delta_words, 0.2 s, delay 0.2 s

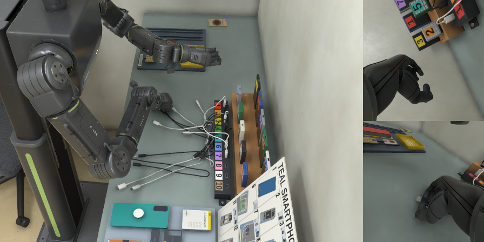R -79 1112 1180, -20 93 32, 84 0 54, 5, tips 15 26 89, 15 52 90, 5 36 60, -8 34 53, -18 33 48. L 125 940 1264, 64 30 70, -75 6 66, 13, tips 14 -22 90, 14 -57 91, 5 -36 62, -8 -34 56, -18 -33 50. Base. Camera 1109, 0 71 71, 100 0 0

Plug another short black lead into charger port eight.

R right 5 near 7 close 2t500501500i500500501m500500495r500500498l500500498 L right 0 tipaway 0t499501500i500500500m500499500r500500500l501500500 B500500500
